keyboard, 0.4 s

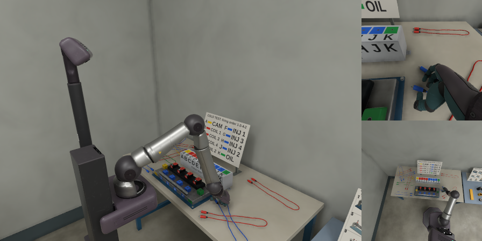R 180 884 1097, -32 84 43, 94 23 24, 18, tips 17 23 106, 17 68 108, 6 44 74, -10 40 66, -21 39 60. Base. Camera 903, -1 32 95, 100 4 0

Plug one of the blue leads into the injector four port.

> a1 f10 w3 i2 l6 x3 thumb 0 3 0 index 0 -2 0
